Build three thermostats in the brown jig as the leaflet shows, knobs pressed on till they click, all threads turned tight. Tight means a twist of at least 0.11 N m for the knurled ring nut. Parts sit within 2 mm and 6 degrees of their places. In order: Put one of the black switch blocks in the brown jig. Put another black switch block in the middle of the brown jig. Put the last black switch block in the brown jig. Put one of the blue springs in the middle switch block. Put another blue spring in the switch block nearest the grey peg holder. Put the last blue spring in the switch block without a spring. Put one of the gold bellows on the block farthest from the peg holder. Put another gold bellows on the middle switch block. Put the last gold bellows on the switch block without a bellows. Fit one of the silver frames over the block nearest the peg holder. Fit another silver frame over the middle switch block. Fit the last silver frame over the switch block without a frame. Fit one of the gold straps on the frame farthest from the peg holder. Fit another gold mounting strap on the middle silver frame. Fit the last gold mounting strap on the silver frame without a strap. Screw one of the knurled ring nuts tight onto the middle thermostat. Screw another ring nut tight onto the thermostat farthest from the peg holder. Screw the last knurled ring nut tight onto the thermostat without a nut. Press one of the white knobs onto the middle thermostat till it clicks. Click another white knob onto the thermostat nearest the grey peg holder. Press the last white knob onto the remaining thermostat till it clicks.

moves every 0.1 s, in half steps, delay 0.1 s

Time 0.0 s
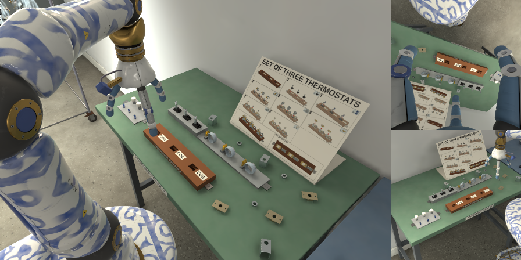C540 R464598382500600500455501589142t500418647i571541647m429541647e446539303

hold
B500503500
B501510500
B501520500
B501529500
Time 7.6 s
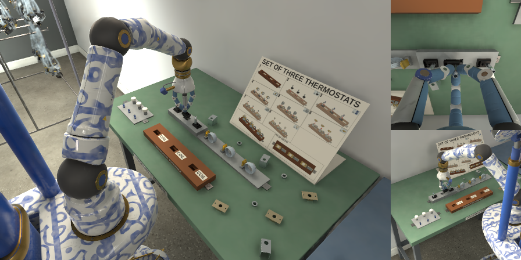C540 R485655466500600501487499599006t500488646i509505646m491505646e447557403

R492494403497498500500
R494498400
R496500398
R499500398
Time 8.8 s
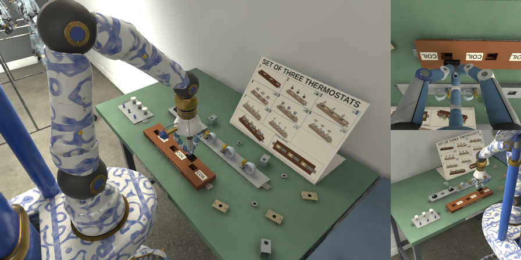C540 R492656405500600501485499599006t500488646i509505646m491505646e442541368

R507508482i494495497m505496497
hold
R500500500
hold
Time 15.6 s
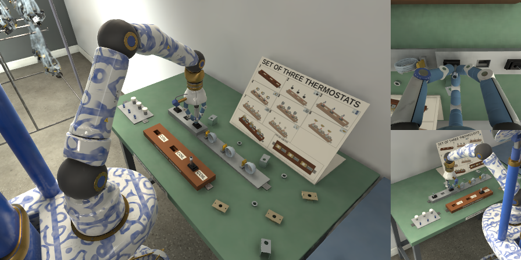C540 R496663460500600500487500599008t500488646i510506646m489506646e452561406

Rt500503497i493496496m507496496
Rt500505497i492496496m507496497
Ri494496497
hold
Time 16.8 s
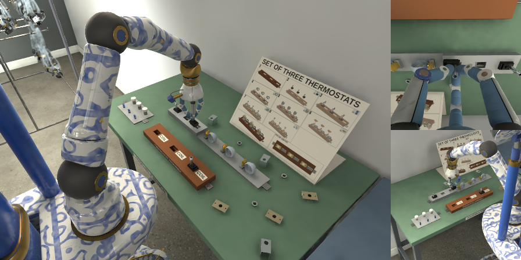C540 R490655452500600501487500599006t500488645i508505645m491505645e446551394

R443498419
R443500422
R448502426
R461508445499498502500
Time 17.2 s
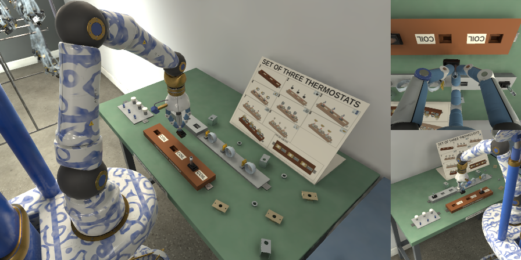C540 R478655434500600501487499599006t500488645i508505645m491505645e440544379

R478512468
R491508486
R497502495
hold
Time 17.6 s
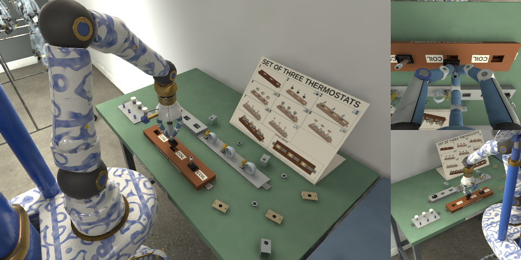C540 R474657428500600501486499599006t500488645i508505645m491505645e439543376

hold
hold
R502504501498496499500
R502510501498492499500
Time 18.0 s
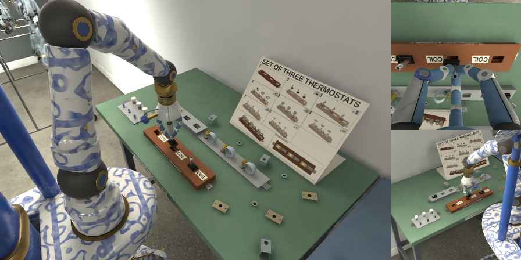C540 R474657427500600500485500599006t500488645i508505645m491505645e439543377

R502516501500494500500m505498498
R500518500
R500518500
R500518500
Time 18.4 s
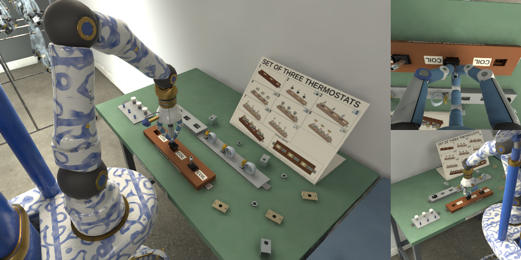C540 R474661428500600500482500598006t500488645i508505645m491506646e440544379

R498518499
R498514499
R500508500
hold
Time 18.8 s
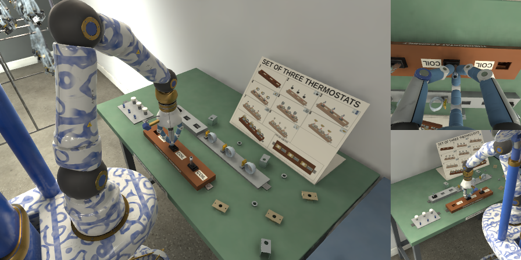C540 R474664428500600500482500598006t500488645i508505645m491506645e441544381

hold
Rt500503499i495497498m504498498
Rt500501499i498499499m501499499
Rt500499500i501500500m499500500
Rt500499500i501501500m499501500
Rt500499500i501501500m499501500
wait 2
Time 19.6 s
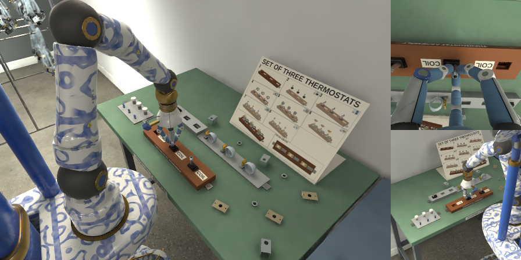C540 R474664428500600500482500598009t500486646i510506645m489507646e441544381

hold
R500478500t500497500i503501500m498501500
R498458506
R491456535i504502500m496502500
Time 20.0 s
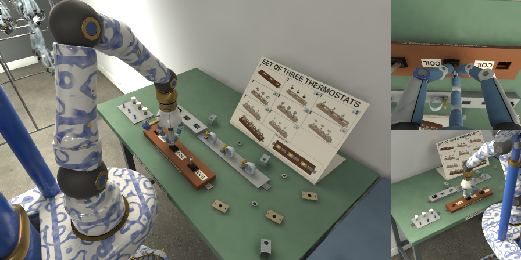C540 R474661428500600500482500598012t500484646i511506645m489507646e440543379

R485468572500502500500t500499501i504502501m497502501e489508531
R485482596t500499501i503502501m497501501
R489492604500502500500
R499498608502504501500t500499500
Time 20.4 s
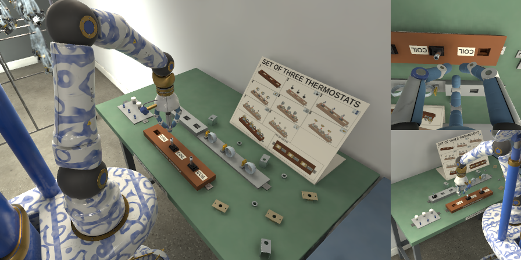C540 R471655444500600499483501599019t500482646i515508646m485509646e439547389

R506500609i501501500
R510500607
R515498608503502500500
R516500607
